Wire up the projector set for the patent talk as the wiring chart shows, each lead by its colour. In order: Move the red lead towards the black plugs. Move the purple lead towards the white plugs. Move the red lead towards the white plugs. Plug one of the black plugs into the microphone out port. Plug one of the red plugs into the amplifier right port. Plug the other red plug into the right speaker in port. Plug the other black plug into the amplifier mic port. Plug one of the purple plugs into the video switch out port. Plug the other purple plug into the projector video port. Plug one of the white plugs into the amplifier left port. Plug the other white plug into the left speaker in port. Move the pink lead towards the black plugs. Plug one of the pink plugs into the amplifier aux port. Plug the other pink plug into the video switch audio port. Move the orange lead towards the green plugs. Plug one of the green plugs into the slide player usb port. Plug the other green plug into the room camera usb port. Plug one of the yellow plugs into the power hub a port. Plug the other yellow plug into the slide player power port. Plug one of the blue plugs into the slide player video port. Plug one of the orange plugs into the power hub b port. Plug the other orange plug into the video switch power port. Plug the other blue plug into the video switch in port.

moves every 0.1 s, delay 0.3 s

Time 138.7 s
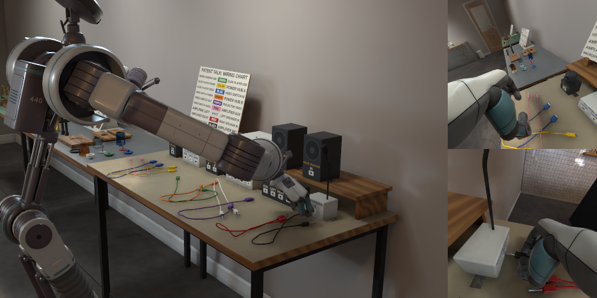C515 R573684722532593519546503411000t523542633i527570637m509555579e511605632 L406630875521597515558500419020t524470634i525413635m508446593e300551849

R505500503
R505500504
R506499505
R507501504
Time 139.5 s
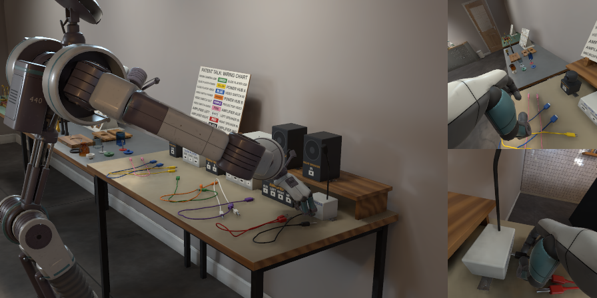C515 R576685725532593519545503411000t522542633i527570637m509555579e512605635 L406630875521597515558500419020t524470634i525413635m508446593e300551849

R506501505
R506500505
R506500505500501500500
R506500505
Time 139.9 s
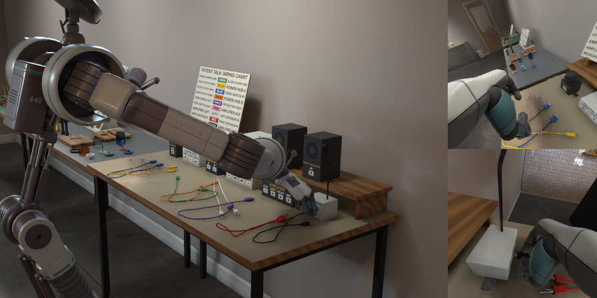C515 R578685726532593519545503411000t521542633i527570637m509555579e512605637 L406630875521597515558500419020t524470634i525413635m508446593e300551849

R506500505
R506500505
hold
R505500504500501500500
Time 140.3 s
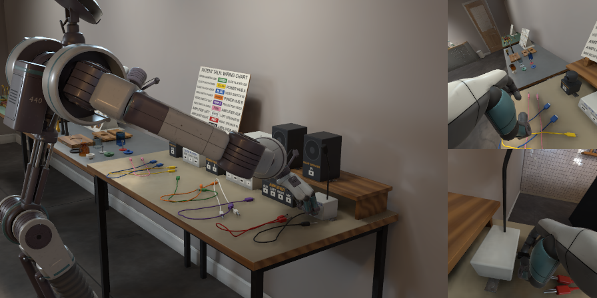C515 R579685727532593519544503410000t521543633i527570637m509555579e512605638 L406630875521597515558500419020t524470634i525413635m508446593e300551849

R502500503
R500500501500500500500
R499500501
hold
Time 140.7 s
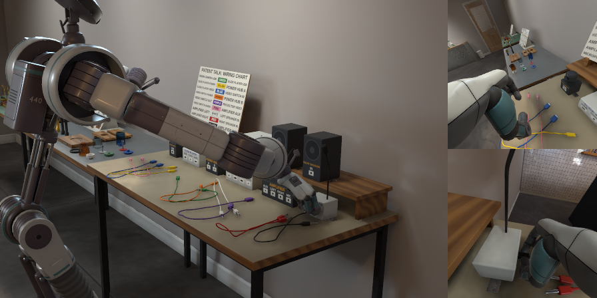C515 R579685727532593518543503410000t520543633i527570637m509555579e512605639 L406630875521597515558500419020t524470634i525413635m508446593e300551849

hold
R500500500500500500500
hold
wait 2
Rt508523487i505476483m500501500
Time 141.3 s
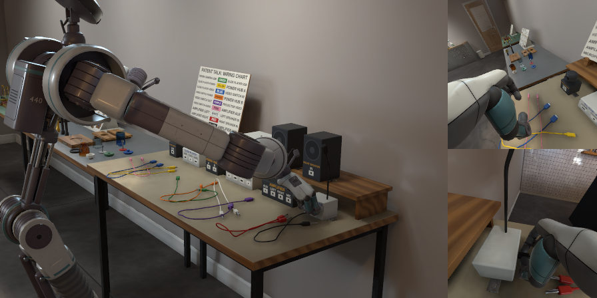C515 R579685727533593519544503410000t521542633i527570637m509556579e512605639 L406630875521597515558500419020t524470634i525413635m508446593e300551849

Rt503510496i502489494
Rt500499500i500500501m500499500
R500500501i500501500m500499500
Rt500499500
Rt500499500i500501499
Rt500498500i500502500
Rt501494500i499507499m500500503
Rt502491500i498511498m500500507
Rt502493500m500499510
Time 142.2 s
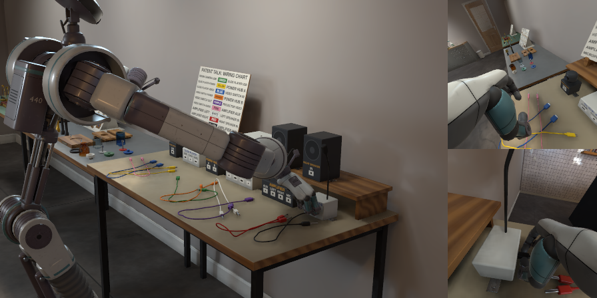C515 R579685727532593519544503410003t521540633i527573637m509555579e512605639 L406630875521597515558500419020t524470634i525413635m508446593e300551849

Rt502498500i499504499m500499509
Rt501502500m500500507
Rt501502500i500499500
Ri500499500
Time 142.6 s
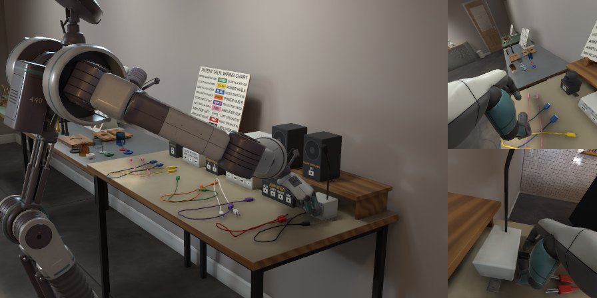C515 R579685727532593519544503410015t523533633i526583635m509554589e512605639 L406630875521597515558500419020t524470634i525413635m508446593e300551849

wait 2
R500499500
R499496499
R496491497
R491482493
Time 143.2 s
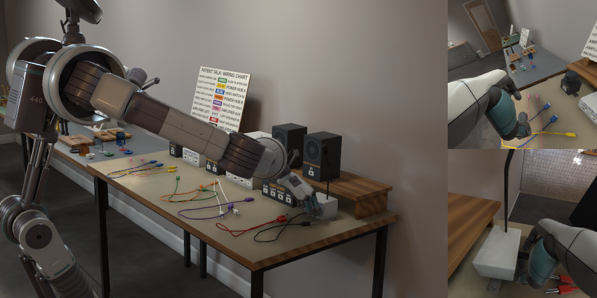C515 R579685727532593519544503410013t524534633i526582635m509554592e512605639 L406630875521597515558500419020t524470634i525413635m508446593e300551849

R484474489e506479482
R474468483500499500500e506474474
R464467479499498501500e503476467
R456473481499494501500
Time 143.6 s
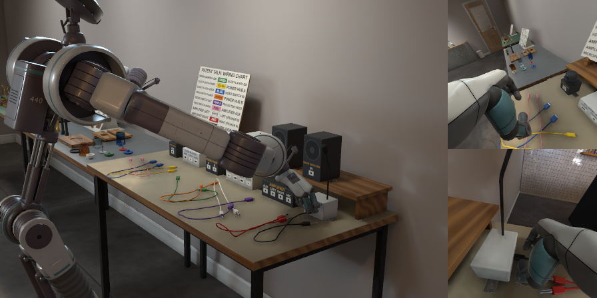C515 R576678725533593519544503410013t524534633i526582635m509554592e513602634 L406630875521597515558500419020t524470634i525413635m508446593e300551849

R452479488499491500500
R452497494498488500500
R454517498498487500500
R465532500498490500500
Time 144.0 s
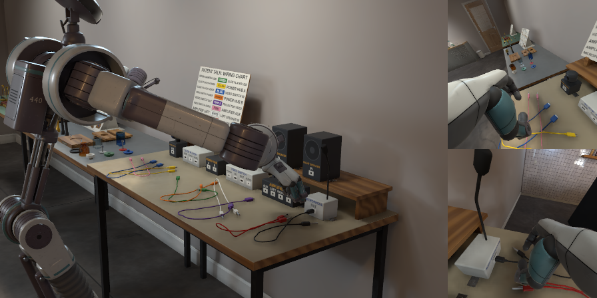C515 R560667718532592521550502413013t524534633i526582635m509554592e513594621 L406630875521597515558500419020t524470634i525413635m508446593e300551849

R478536501499493500500
R491529503
R498521502
R501509502
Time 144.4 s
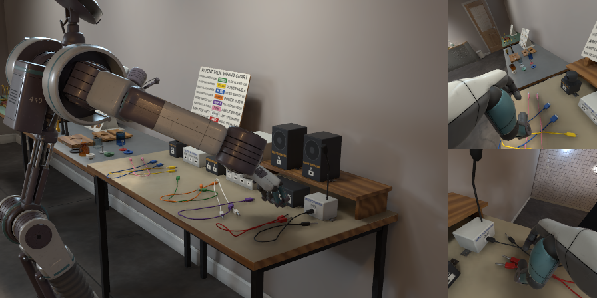C515 R545676718530593523562499421013t524534633i526582635m509554592e511598618 L406630875521597515558500419020t524470634i525413635m508446593e300551849

R501504500
hold
hold
R501500501
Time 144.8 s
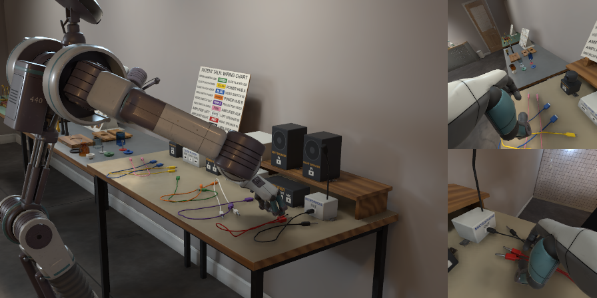C515 R545682718529593523563500422013t524534633i526582635m509554592e510600619 L406630875521597515558500419020t524470634i525413635m508446593e300551849

R502501503
R503502507500499500500
R504502509
R506503511500499500500
R507504512
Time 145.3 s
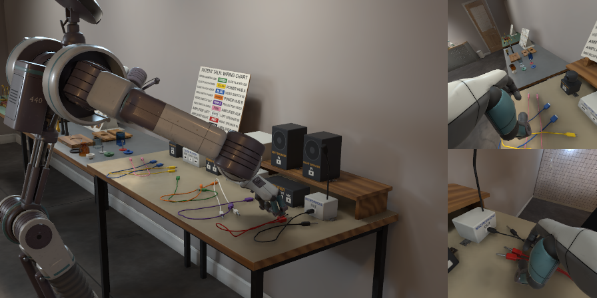C515 R546682719529593523563500422013t524534633i526582635m509554592e511601620 L406630875521597515558500419020t524470634i525413635m508446593e300551849

R506506512501499500500
R505507510501499500500
R501508507
R498508506
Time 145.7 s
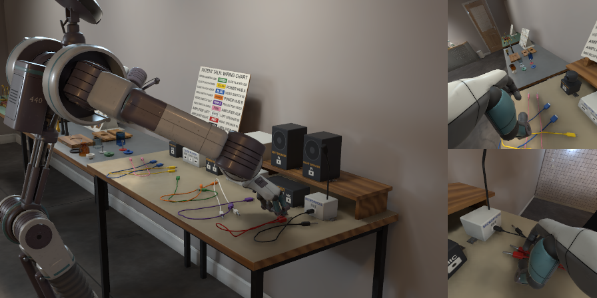C515 R548684724529593524564500423013t524534633i526582635m509554592e511602624 L406630875521597515558500419020t524470634i525413635m508446593e300551849

R494506508
R493503510
R492502510
R493501506
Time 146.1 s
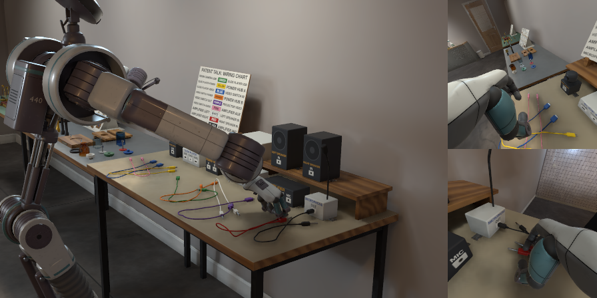C515 R548686727529593524564500423013t524534633i526582635m509554592e511604627 L406630875521597515558500419020t524470634i525413635m508446593e300551849

R495498500i500500501
R498495494
R500494492
R500496495
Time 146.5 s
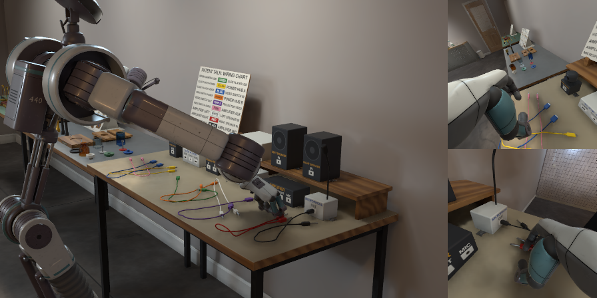C515 R545686730529593524564500423013t524535633i526582635m509554592e511605629 L406630875521597515558500419020t524470634i525413635m508446593e300551849

R500499498
hold
hold
hold
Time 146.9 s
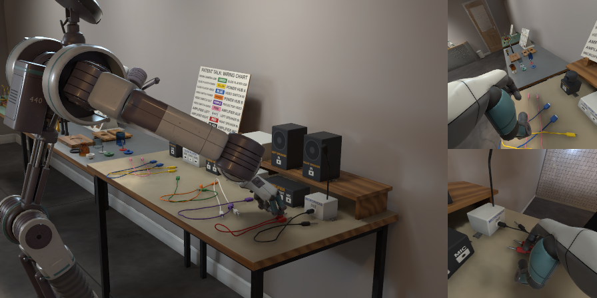C515 R545685727529593524564500423013t524535633i526582636m509554592e511603627 L406630875521597515558500419020t524470634i525413635m508446593e300551849

hold
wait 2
R499500500
hold
hold
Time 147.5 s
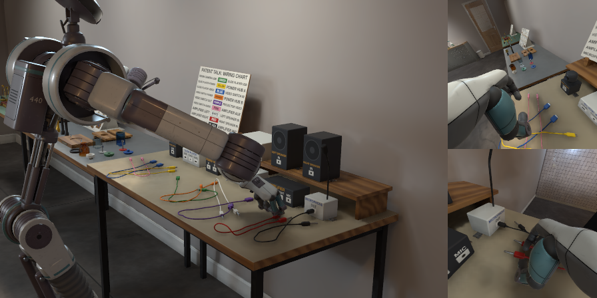C515 R545685727529593524564500423013t524535633i526582636m509554592e511603627 L406630875521597515558500419020t524470634i525413635m508446593e300551849

hold
R501498500500501500500
R502498499499502500500
R504499499499504500500e503496505
R505502498500505500500e504494507
R504506501e504495509
R500510503e503498509
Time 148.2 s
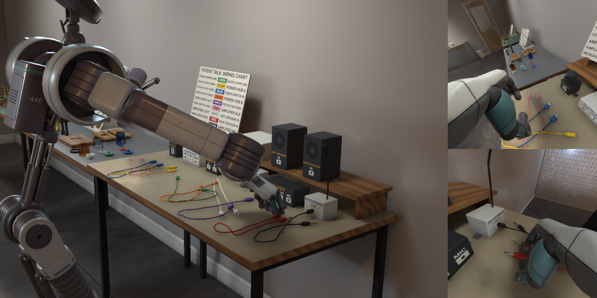C515 R545684727529593523562500422013t524535633i526582636m509554592e511603628 L406630875521597515558500419020t524470634i525413635m508446593e300551849

R494509507e502500511
R491504510e503497514
R491505510e503495515
R493508507e503497513
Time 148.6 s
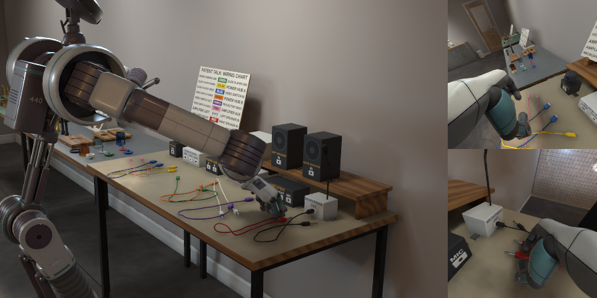C515 R546687728530593522560500420013t524535633i526582636m509554592e513602631 L406630875521597515558500419020t524470634i525413635m508446593e300551849

R495508504e502500509
R497505503
hold
hold
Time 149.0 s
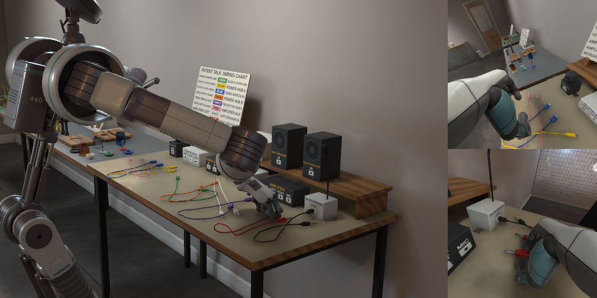C515 R543690731530593522560500420013t524535633i526582636m509554592e514601636 L406630875521597515558500419020t524470634i525413635m508446593e300551849

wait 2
R500500500t500499501
R500499500
hold
R500499500
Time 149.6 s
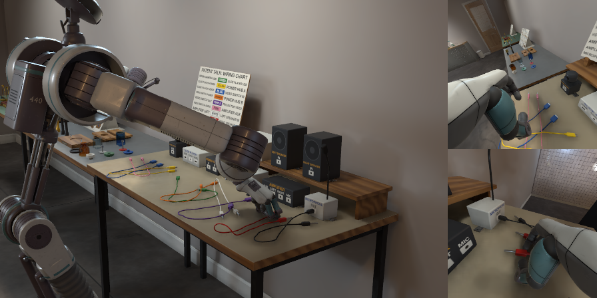C515 R542690731530593522560500420012t524535633i526582635m509554592e514600636 L406630875521597515558500419020t524470634i525413635m508446593e300551849

hold
hold
hold
hold
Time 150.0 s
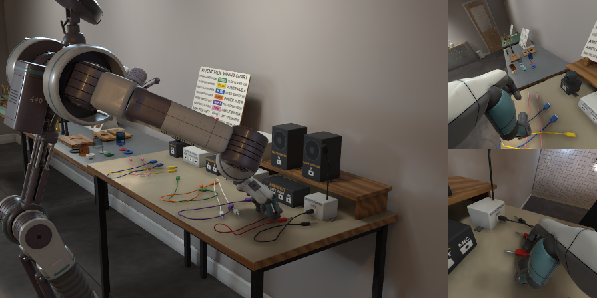C515 R542689731530593522560500420013t524535634i526582636m509554592e514600636 L406630875521597515558500419020t524470634i525413635m508446593e300551849

hold
hold
Rt500504500i500496500
Rt500505500i501495500
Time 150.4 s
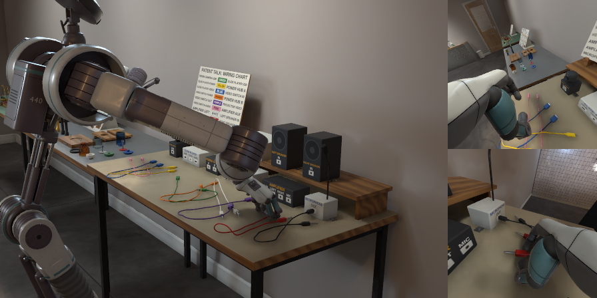C515 R542689731530593522560500420013t524535634i526582636m509554592e514600636 L406630875521597515558500419020t524470634i525413635m508446593e300551849

Ri501494500
Ri501494500
Ri500494500
Rt500501500i500494500
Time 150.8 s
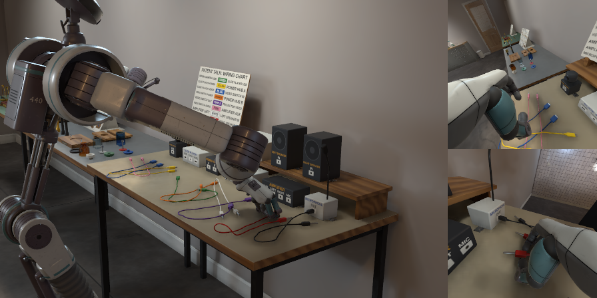C515 R542689731530593522560500420007t524538634i526578636m509554592e514600636 L406630875521597515558500419020t524470634i525413635m508446593e300551849

Rt500503500i501494500
Rt500504498i501495497
Rt502515492i503487491m500500497
Rt503524486i505479484m500499496
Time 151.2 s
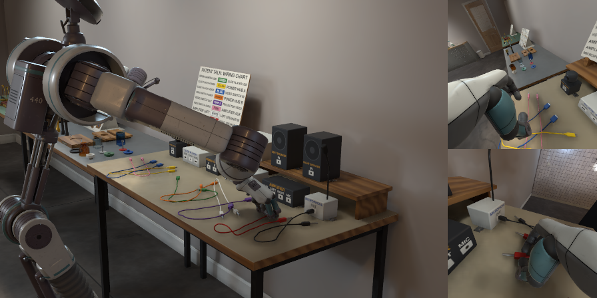C515 R542689731530593522560500420003t524539634i527572636m509554592e514600636 L406630875521597515558500419020t524470634i525413635m508446593e300551849

Rt503526485i505476483
Rt503527485i505475483m500500496
Rm500500496
Rm500500496
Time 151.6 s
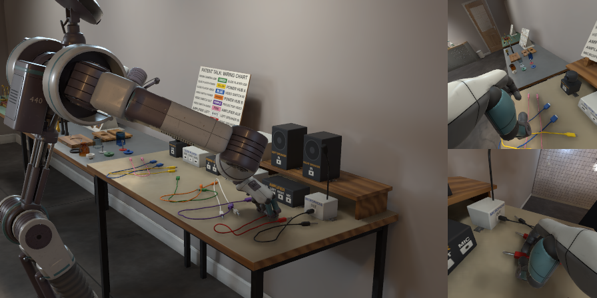C515 R542689731530593522560500420000t525541633i527570635m509554589e514600636 L406630875521597515558500419020t524470634i525413635m508446593e300551849

Rt504527484m500500496
hold
Rm500500496
hold
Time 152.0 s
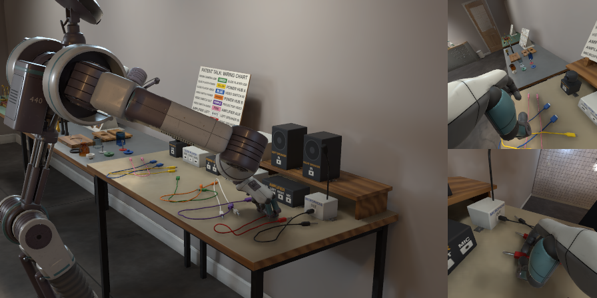C515 R542689731530593522560500420000t525542633i528570636m509554585e514600636 L406630875521597515558500419020t524470634i525413635m508446593e300551849

R500498500
R499494500i505474482m500502498
R498486501500501500500
R496478502e506483504
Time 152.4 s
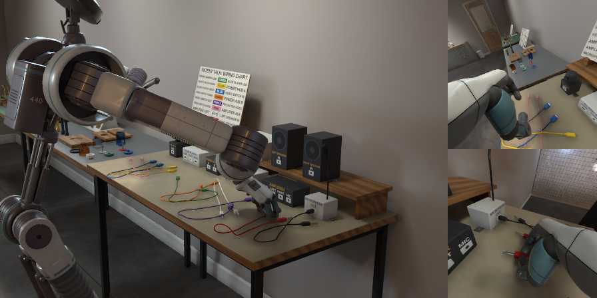C515 R542689731530593522560500420000t525542633i528570636m509554580e514600636 L406630875521597515558500419020t524470634i525413635m508446593e300551849

R492475510500504500500e510475518
R487479523500508500500e511474538
R483489535499511501500e508481556
R483497542499512501500e505485564
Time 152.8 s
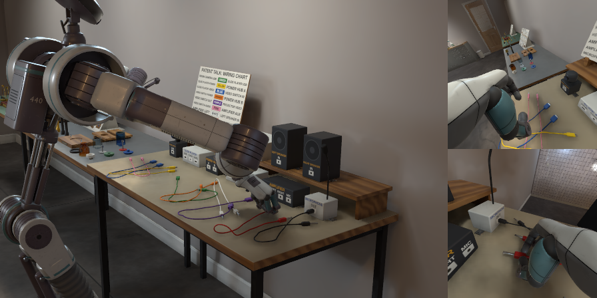C515 R541683732530593522559500419001t525542633i528570636m509556579e516594638 L406630875521597515558500419020t524470634i525413635m508446593e300551849

R488504539499511500500e500491559
R495512532499509500500e495502547
R501512521500506500500
R504511512
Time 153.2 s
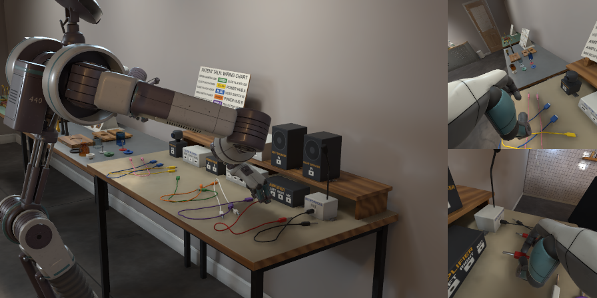C515 R535679745533593518547500412001t525542634i528570636m509556579e518589660 L406630875521597515558500419020t524470634i525413635m508446593e300551849

R503508504
R503503502
hold
hold
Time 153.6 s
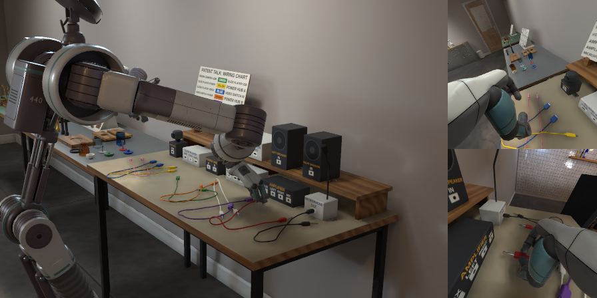C515 R536684752534593515540500408001t525542634i528570636m509556579e516591669 L406630875521597515558500419020t524470634i525413635m508446593e300551849

R500500500
hold
hold
R502500500500500501500
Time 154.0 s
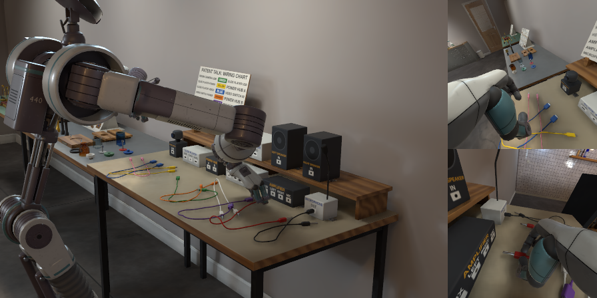C515 R536684753534593515540500409001t525542634i528570636m509556579e516591669 L406630875521597515558500419020t524470634i525413635m508446593e300551849

R504500501500499502500
R508500503500498504500
R511500505501498506500
R515500508501498506500
R516500509501498505500
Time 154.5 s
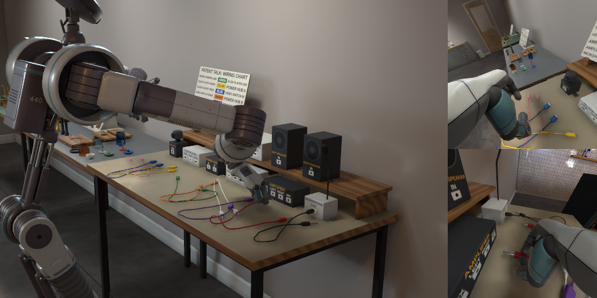C515 R537684753531594515542501409001t525542634i528570636m509556579e517591668 L406630875521597515558500419020t524470634i525413635m508446593e300551849

R515500510
R512500508
R508500507
R505500504
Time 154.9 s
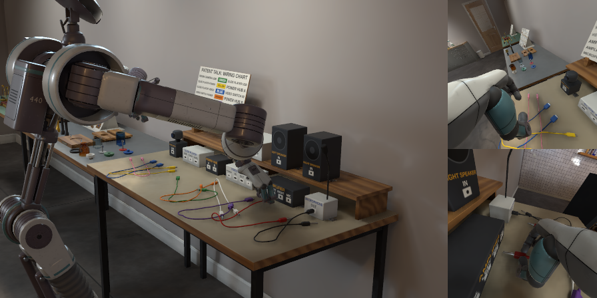C515 R543685757525595517543505410001t525542634i528570636m509556579e517589669 L406630875521597515558500419020t524470634i525413635m508446593e300551849

hold
hold
R501501500
hold
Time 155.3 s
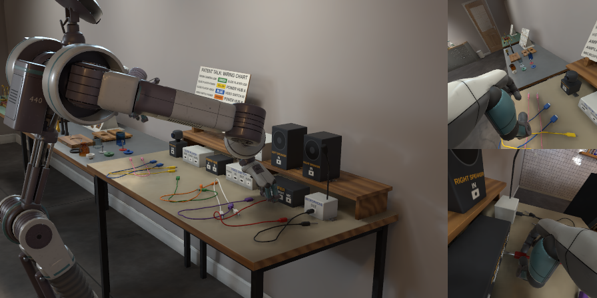C515 R546684759525595517544505410001t524542633i528570636m509556579e517589671 L406630875521597515558500419020t524470634i525413635m508446593e300551849

hold
R500500499
R498500498
R496501497
R494501496
R494500496
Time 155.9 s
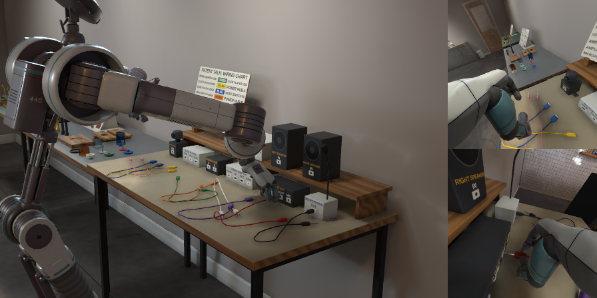C515 R546684758525595517544505410001t524542633i528570636m509556579e517589670 L406630875521597515558500419020t524470634i525413635m508446593e300551849

R496499497
hold
hold
hold
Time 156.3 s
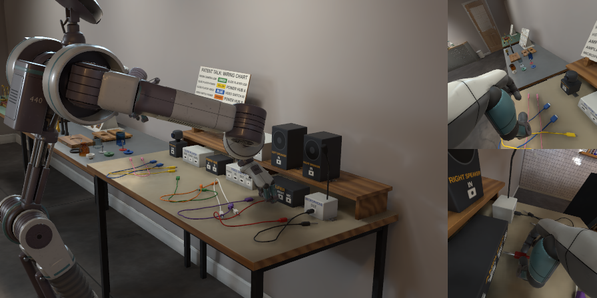C515 R543684757525595517544505410001t524542633i528570636m509556579e517589669 L406630875521597515558500419020t524470634i525413635m508446593e300551849

R500500501500500499500
R501499502500499498500
R503498505501499497500
R506498507501499497500
R506499506
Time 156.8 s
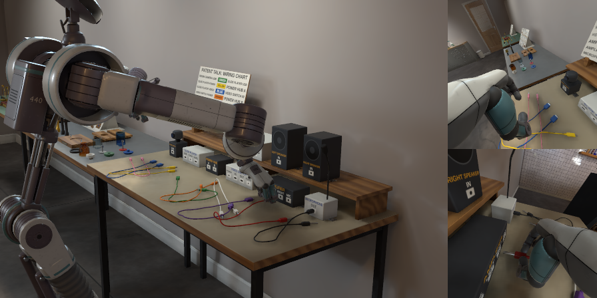C515 R543684757526595517544505410001t524542633i528570636m509556579e517589669 L406630875521597515558500419020t524470634i525413635m508446593e300551849

R504500504500499499500
hold
R501499502
hold
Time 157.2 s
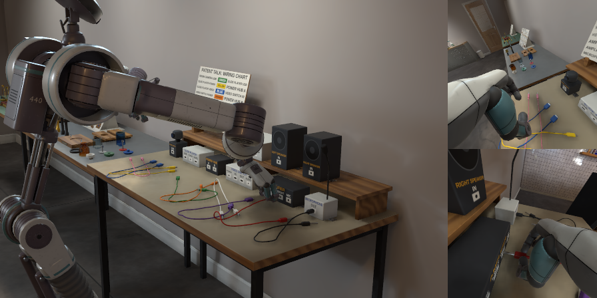C515 R545684759528594518545504411001t524542633i528570636m509556579e517589671 L406630875521597515558500419020t524470634i525413635m508446593e300551849

hold
hold
R501500501
R502500503500501499500
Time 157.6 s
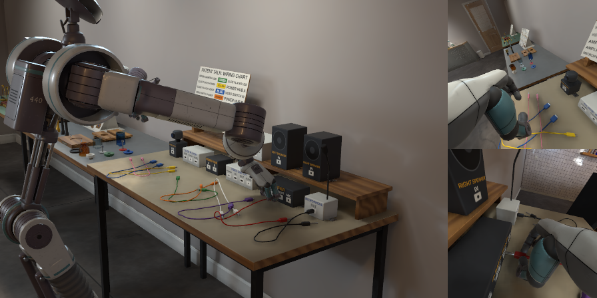C515 R546684759528594518545504411001t524542633i528570636m509556579e517589671 L406630875521597515558500419020t524470634i525413635m508446593e300551849

R504500504500502499500
R505500504
R506500503
R506499504
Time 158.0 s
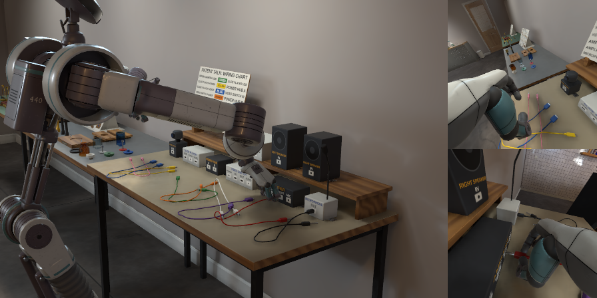C515 R546684760529594518544504410001t524542634i528570636m509556579e516590672 L406630875521597515558500419020t524470634i525413635m508446593e300551849

R506499505
R507499506
R507500506
R507499507
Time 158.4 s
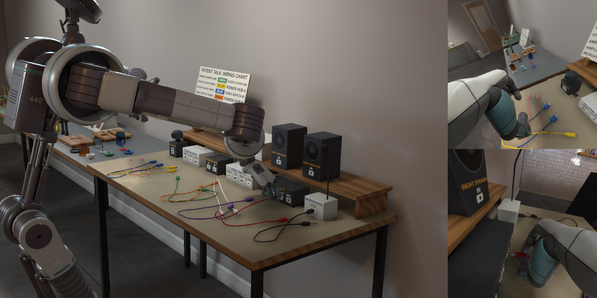C515 R548684761529594518543503410000t523542633i528571636m509556579e516590673 L406630875521597515558500419020t524470634i525413635m508446593e300551849

R507499507
R506499507t509526485i506473480
R506499506
R507499507t507526484
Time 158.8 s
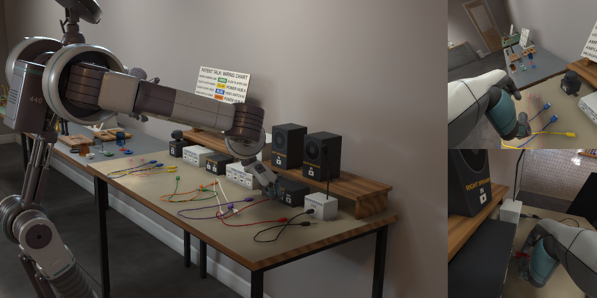C515 R550684762530594518543503410000t521543633i528571637m509556579e516590675 L406630875521597515558500419020t524470634i525413635m508446593e300551849

R507499508
R507499508
R507499507500500501500
R507499507
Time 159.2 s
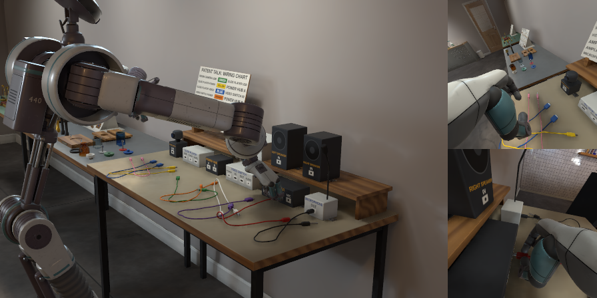C515 R551684763530594518543503410000t520543633i527571637m509556579e515590675 L406630875521597515558500419020t524470634i525413635m508446593e300551849

R506499507500501500500
hold
R502499504500500500500
R500499503
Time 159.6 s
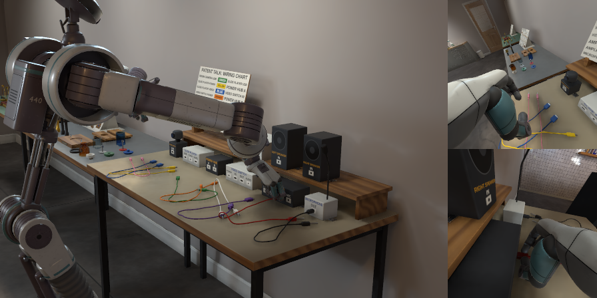C515 R553684764529594518543504410000t519543633i527571637m509556579e515590677 L406630875521597515558500419020t524470634i525413635m508446593e300551849

R499499501
R498499501
hold
hold
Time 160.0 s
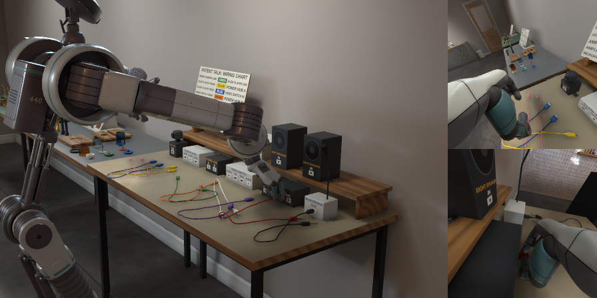C515 R553684764530594518543504410000t519544632i527571637m509556579e515590677 L406630875521597515558500419020t524470634i525413635m508446593e300551849

hold
R499500500500500500500
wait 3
R500500500500500500500
hold
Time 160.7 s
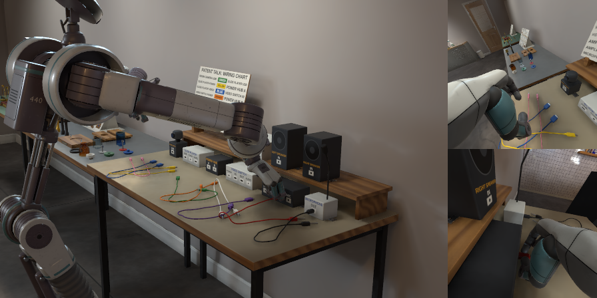C515 R553684764530594518542504410000t519543633i527571637m509556579e515590676 L406630875521597515558500419020t524470634i525413635m508446593e300551849

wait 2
Rt506520489i504479486
R499499501t502507497i501492496
R499499501499500501500t500499500i499500500
R499499502i499501500
Rt500499500i500501500
Rt500499500
Rt500497500i500502499
Rt501494500i499507498m500499504
